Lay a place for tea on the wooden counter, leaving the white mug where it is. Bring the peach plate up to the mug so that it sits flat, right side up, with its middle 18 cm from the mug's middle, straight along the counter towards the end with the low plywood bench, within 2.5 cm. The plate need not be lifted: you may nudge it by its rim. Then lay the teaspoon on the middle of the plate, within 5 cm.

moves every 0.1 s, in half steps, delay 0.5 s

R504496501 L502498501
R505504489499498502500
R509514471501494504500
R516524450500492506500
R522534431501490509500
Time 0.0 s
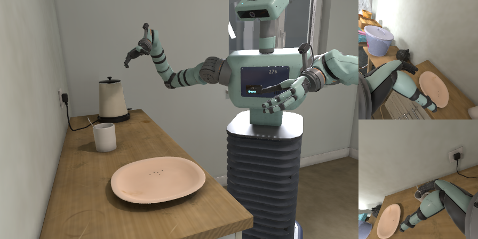C515 R455506520527536410409540488081t513490603i518589604m503590605e488539604 L555533413411532532524475594081t513510603i518411604m503411605e672529422

R523542419501486511500
R525544414501484511500e469516459
R525544414501486511500e468512456 L503496503
R526546412501486511500e469506459
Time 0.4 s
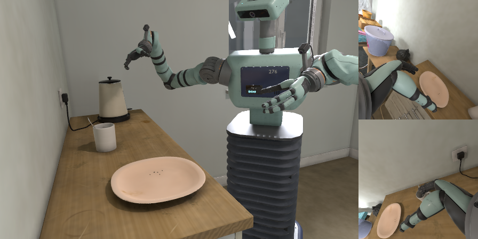C515 R457508515529537411408538486081t513490603i518589604m503590605e487540602 L555533412411533532524475594081t513510603i518411604m503411605e672529422

R526546412501486511500e468500454
R526544412500486513500e467496452
R528546412500486513500e466492447
R528544412503486511500e464488442 L502498501
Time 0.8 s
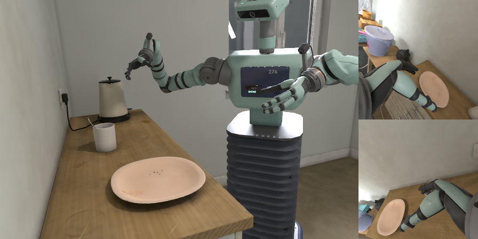C515 R461518497535540415408531477081t513490603i518589604m503590605e482543596 L555533412411533532524475594081t513510603i518411604m503411605e672529422

R530542411503486511500
R532540412501486511500
R536536413501484511500e470492421
R538536413500484513500e476512411
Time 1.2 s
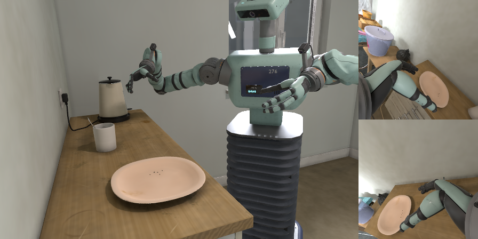C515 R467529477541544420409523467081t513490603i518589604m503590605e475543586 L555533413411533532524475594081t513510603i518411604m503411605e673528422

R540534414500486513500e484530405
R544532413501486511500
R548528412501486511500
R550526413501486511500
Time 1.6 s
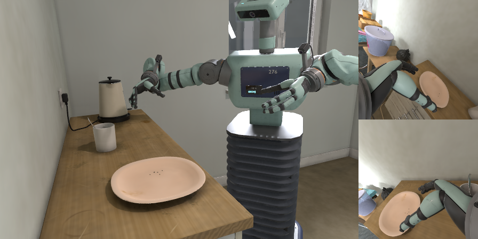C515 R474541454547549427412516455081t513490603i518589604m503590605e465539567 L555533412411533532524475594081t513510603i518411604m503411605e672528422

R555524412501484511500
R559522414500484513500
R558520415500486513500
R558520415501486511500
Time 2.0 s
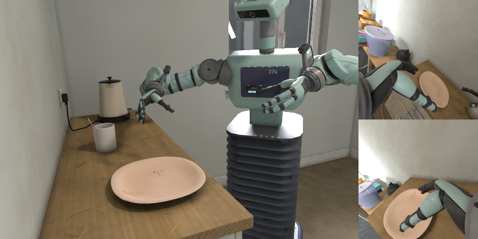C515 R482548437550554432416510447081t513490603i518589604m503590605e463544552 L555533412411533532524475594081t513510603i518411604m503411605e672528422

R558520415501486511500
R560518416501486511500
R554522421501488511500
R548528427499488510500
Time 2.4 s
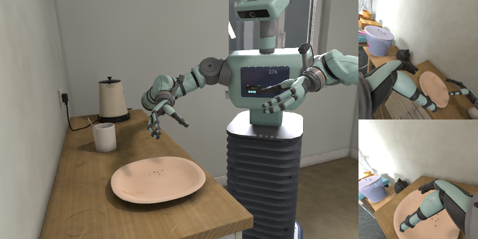C515 R496555416553559439423503436081t513490603i518589604m503590605e468553524 L555533412411533532524475594081t513510603i518411604m503411605e673528422

R536538438499488510500
R525550447501488511500
R514550461500490508500
R506542475501494504500
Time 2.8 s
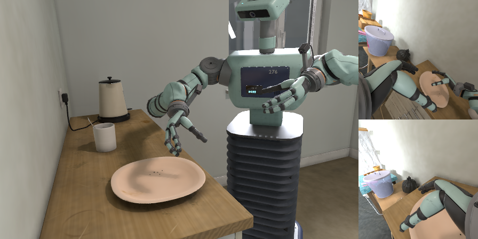C515 R508560397554564446431498428081t513490603i518589604m503590605e477555505 L555533412411532532524475594081t513510603i518411604m503411605e673528422

R502526488501496503500
R501508498499498502500
hold
hold
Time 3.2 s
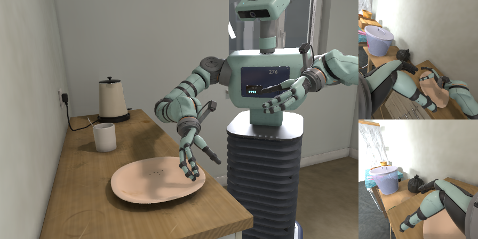C515 R514569386554568451438494422081t513490603i518589604m503590605e484556497 L556533412411532532524475594081t513510603i518411604m503411605e673528422

hold
hold
hold
R501494504
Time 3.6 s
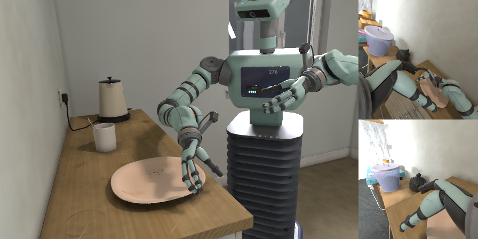C515 R514574383554569453440493420081t513490603i518589604m503590605e487557495 L556533412411532532524475594081t513510603i518411604m503411605e673528422

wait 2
R499500504
R499516504
R496534505
R496540507
R495538511
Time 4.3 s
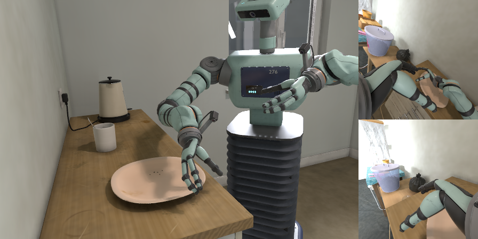C515 R514574383554569453440493420081t513490603i518589604m503590605e487557495 L555533412411532532524475594081t513510603i518411604m503411605e673528422

R487524515
R482510517
R477502520
R470498522
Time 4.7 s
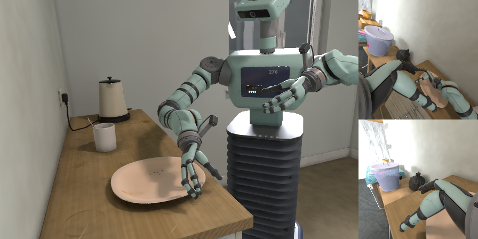C515 R514580384554569453440493420081t513490603i518589604m503590605e487560496 L556533412411532532524475594081t513510603i518411604m503411605e673528422

R459496531e471488526
R448496538e464484535
R445496541
R443498543
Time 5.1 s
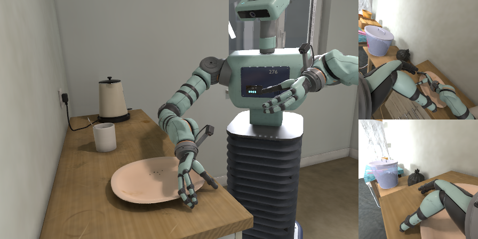C515 R511585386554569453440493420081t513490603i518589604m503590605e486562499 L555533412411532532524475594081t513510603i518411604m503411605e673528422

R443498543
R443498543
R444496543
R444496543
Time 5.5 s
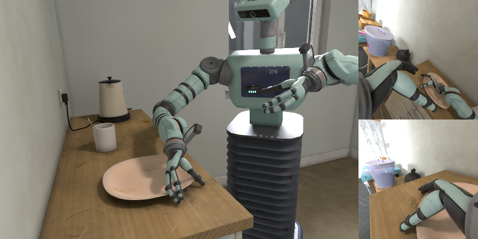C515 R502585392554569452440493421081t513490603i518589604m503590605e480560505 L556533412411532532524475594081t513510603i518411604m503411605e673528422

R444498543
R445498541
R451496537
R459496531
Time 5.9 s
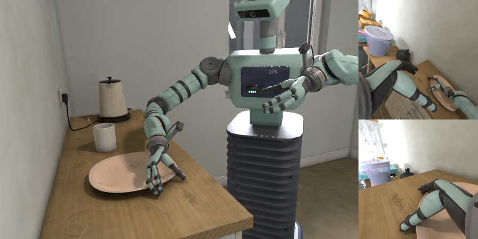C515 R489585401554569452440493421081t513490603i518589604m504590605e473557515 L555533412411532532524475594081t513510603i518411604m503411605e673528422

R469498526
R477498520
R488496513
hold
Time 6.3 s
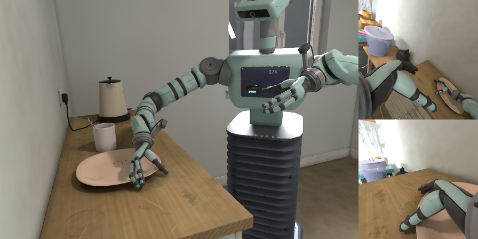C515 R477585411554569453440493421081t513490603i518589604m504590605e468552524 L555533412411532532524475594081t513510603i518411604m503411605e673528422

hold
R502498501
hold
hold
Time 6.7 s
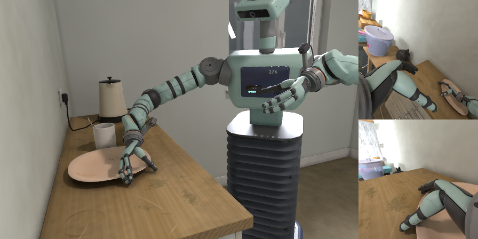C515 R469585416554569453440493421081t513490603i518589604m504590605e466550529 L555533412411532532524475594081t513510603i518411604m503411605e673528422

hold
R504474499t500504501i500496501m500495500
R507448498t500510501i500490501m500490500
R500430508501504498500t500511501i500487501m500488500
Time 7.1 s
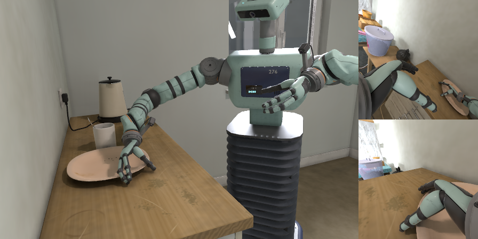C515 R468585417554569453440493420081t513490603i518589604m504590605e466550530 L555533412411532532524475594081t513510603i518411604m503411605e673528422

R487420521503506497500t499513500i500489500m500488500
R468424542504510495500t499511500i500489500m500488500
R452432558504514493500t500511500i500489500m500488500
R445436569507516492500t500506500i500497500m500498500
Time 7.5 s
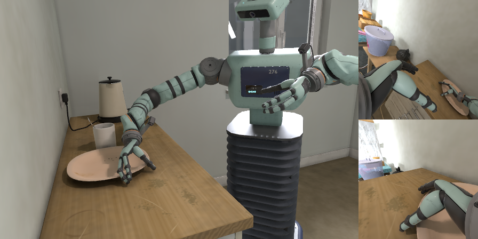C515 R469582416554569453440493420081t513492604i518586605m504587605e465548530 L555533412411532532524475594081t513510603i518411604m503411605e673528422

R442438572507516490500t501517498i500491499m500495499
R439440573507518490500t500502500i500498500m500497500
R439442573507518490500t500505499i500494499m500496499
R437448575509520490500t500496500i500501500m500499500
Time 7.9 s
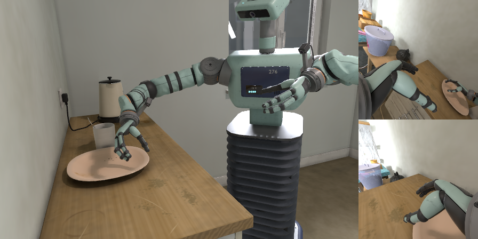C515 R465568421553569451436496424055t513506605i518572606m504573605e462540535 L555533412411532532524475594081t513510603i518411604m503411605e673528422

R434454578509522490500t500497500
R433462582510522488500
R433470582510524488500
R432476583510526488500i500501500
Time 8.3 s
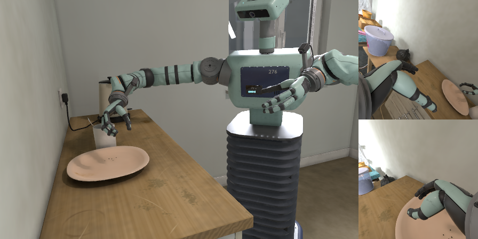C515 R452555436551568447426504433034t513518604i518563605m504566605e460526548 L555533413411532532524475594081t513510603i518411604m503411605e673528422

R429482585511526487500
R432490583512526487500
R436498578512526487500
R445520562510524488500
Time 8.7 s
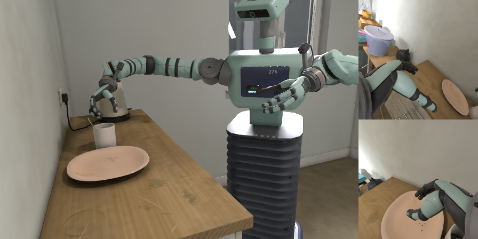C515 R435544455548567443416516448037t513514604i518564605m504565605e464509562 L555533413411532532524475594081t513510603i518411604m503411605e673528422

R459546544509520492500
R476550522506514495500
R489542507503508497500
R499522502
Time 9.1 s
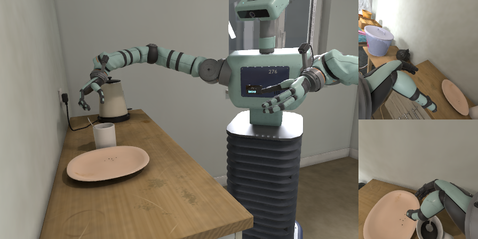C515 R421542471543567440410527465038t513514604i518565605m504565605e467500565 L555533413411532532524475594081t513510603i518411604m503411605e673528422

hold
hold
R503496503
R504498501t500503500i500497500m500498500
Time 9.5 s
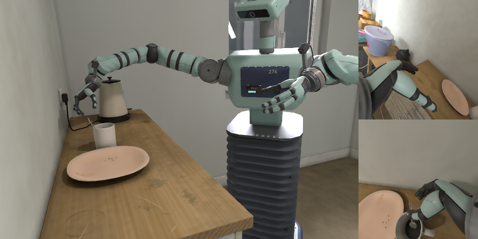C515 R411550480539568438408535481038t513514604i518565605m504565605e467501566 L555533413411533532524475594081t513510603i518411604m503411605e673528422

R508506496t500505500i500495500m500496500
R511512491m500496500
R512514489t500504500i500495500m500496500
R514516488t500503500i500495500m500496500
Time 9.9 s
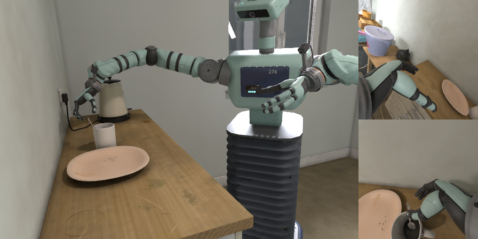C515 R410553480539568437408536482038t513514604i518565605m504565605e466503566 L555533413411533532524475594081t513510603i518411604m503411605e673528422

R514516490t500503500i500495500m500496500
R511512491t500503500i500495500m500496500
R508504496t500504500i500495500m500496500
Rt500504500i500495500m500496500
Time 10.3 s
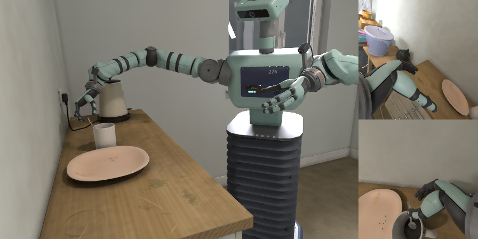C515 R411555478539568438408536482030t513518604i518560605m504561605e465506565 L555533413411533532524475594081t513510603i518411604m503411605e673528422

R504496501t500504500i500495500m500496500
Rt500504500i500495500m500496500
Rt500504500i500495500m500496500
Rt500504500i500494500m500496500
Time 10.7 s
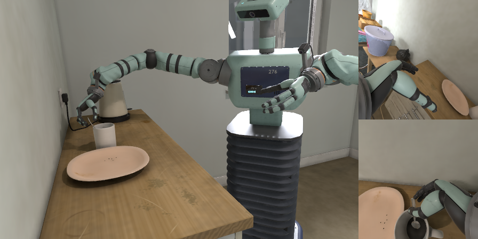C515 R413559476539568438408536482022t513521604i518555605m504557605e465508565 L555533413411533532524475594081t513510603i518411604m503411605e673528422

Rt500504500i500495500m500496500
Rt500504500m500496500
Rt499504500m500496500
Rt499505500m500496500
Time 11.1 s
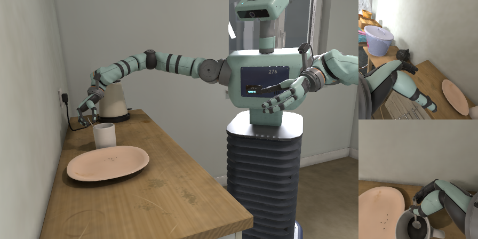C515 R414559476539568438408536482012t513526604i518549605m504552605e465508565 L555533413411533532524475594081t513510603i518411604m503411605e673528422

Rt500501500i500496499m499500500
Rt501504498i499494498m500500499
Rt501506497i499493497
R505496504t501508497i499493497m500498499
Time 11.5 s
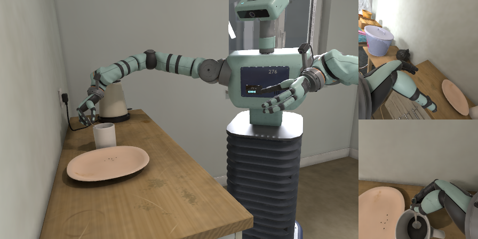C515 R414559476539568438408536482002t513530604i518543606m504547605e465508565 L555533413411533532524475594081t513510603i518411604m503411605e673528422

hold
hold
Rt500505499i500495498m500500501
hold
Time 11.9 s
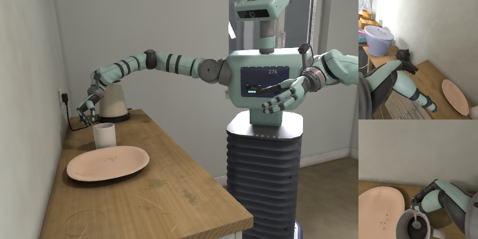C515 R414559476539568438408536482000t513531605i518542606m503545605e465508565 L555533413411533532524475594081t513510603i518411604m503411605e673528422

R506484502
R508464502t501505499m500499499
R509440505
R513422506
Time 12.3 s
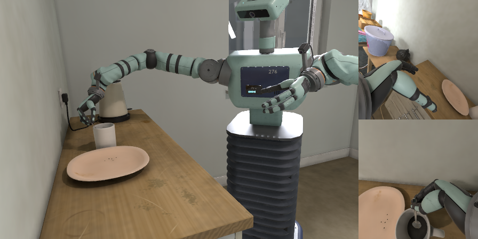C515 R414559476539568438408536482000t513532604i517542605m503544604e465507565 L555533413411533532524475594081t513510603i518411604m503411605e673528422

R515412507
R515412507
R513424506i499497499m500498499
R511440505
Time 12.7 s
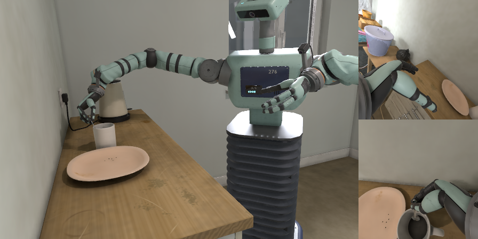C515 R414555476539568438408536482000t512532605i518541605m503545605e466503565 L555533413411533532524475594081t513510603i518411604m503411605e673528422

R507462504
R505482504
hold
hold
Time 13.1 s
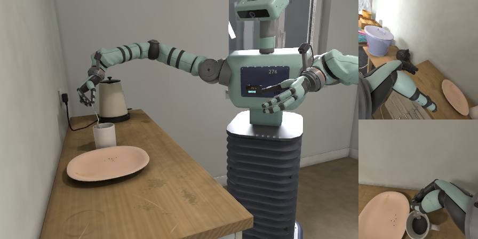C515 R416539477538568437408535482000t512532605i518541605m503545605e469496566 L555533413411532532524475594081t513510603i518411604m503411605e673528422

R508496494499508502500e497508501
R514496483497516503500
R519496474494524505500
R523494467494530506500
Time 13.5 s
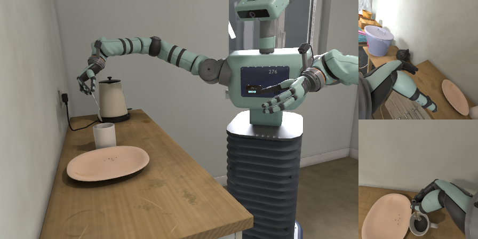C515 R418530477538568437408536482000t512532605i518542605m503545605e471493567 L555533413411533532524475594081t513510603i518411604m503411605e673528422

R525494462492532506500
R527496460492534504500
R525496462492536506500
R520496464489538507500t502506498i500495498
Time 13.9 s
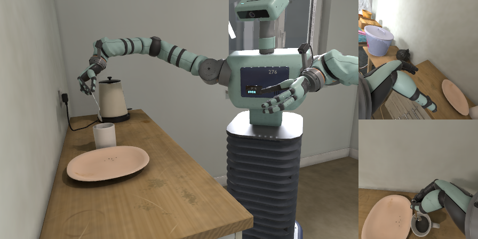C515 R418530475534568435407534487000t512532605i518542605m503544605e471493567 L555533413411533532524475594081t513510603i518411604m503411605e672529422

R520498462489536507500m501498499
R523500459492534506500t503507498i499495498
R524502464492530506500i499495498m500497499
R523502467494522506500e486594431
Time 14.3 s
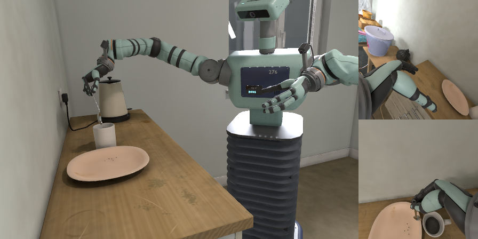C515 R423530465512565425405530512000t512532605i518542605m503544605e466501565 L555533412411533532524475594081t513510603i518411604m503411605e672529422

R520500471494518505500m500498499e502672394
R512510476492524504500e538704353
R511524472492534504500e574674339
R520534464494538505500e589618356
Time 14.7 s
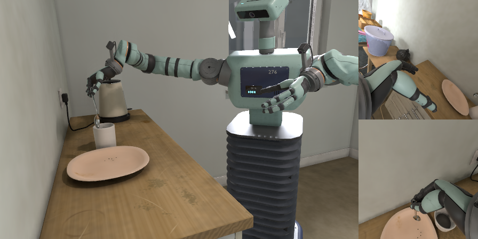C515 R426530458490561421409528532000t513532605i518541605m504544605e461514557 L555533413411533532524475594081t513510603i518411604m503411605e672529422

R525536462494538506500e588578387
R524540464492538506500e584558411
R522550465492538506500e584548426
R520558464493536508500e587540435
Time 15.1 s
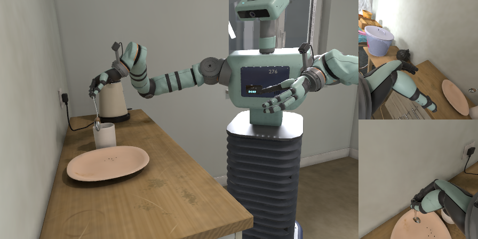C515 R429531451475556421415526545000t513532605i518542605m504543604e463545534 L555533413411533532524475594081t513510603i518411604m503411605e673528422

R518560464493536508500e593530439
R518558470494534506500e593520445
R518552476494528505500e584510453
R517548493496518499500e565512472
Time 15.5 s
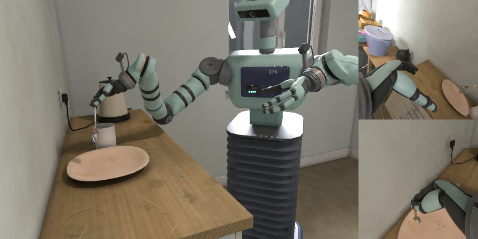C515 R432539443452550428430527566000t513532605i518542605m504544604e482565508 L555533412411532532524475594081t513510603i518411604m503411605e673528422

R517542514498506493500e541520496
R516538528499498489500e527524513
R517538533500496487500e522524517
R517536533498496485500e520522517
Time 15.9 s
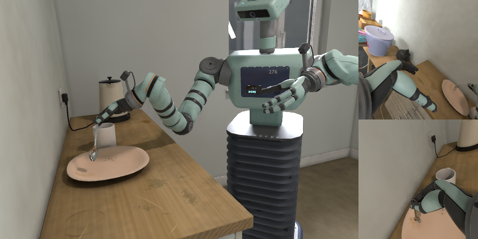C515 R435551436432544441448529581000t513532605i518542605m504543604e502572495 L555533412411532532524475594081t513510603i518411604m503411605e673528422

R518536531499496483500t501506498i499496499m500499500e521520515
R517538526499496483500e521518515
R514540523501494484500t500505498i499495498
R512542521499494483500
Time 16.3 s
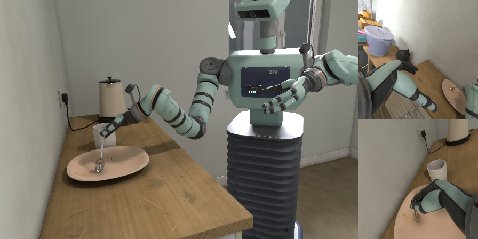C515 R440562438431547444455533583000t514532605i518542605m504543604e514577494 L556533412411532532524475594081t513510603i518411604m503411605e673528422

R511544518499494483500t499502500m500501500
R508540513499494483500
R505532510499494483500
R504520508499496489500
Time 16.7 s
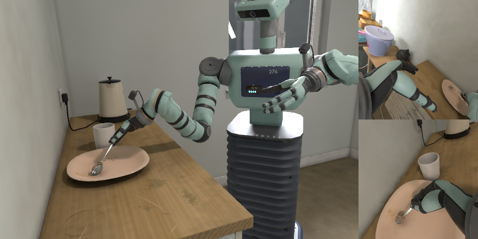C515 R443570444438553442457538582000t514534604i518541605m504543604e518581497 L556533412411532532524475594081t513510603i518411604m503411605e673528422

R503508505499498496500m500498499
hold
hold
R499496502
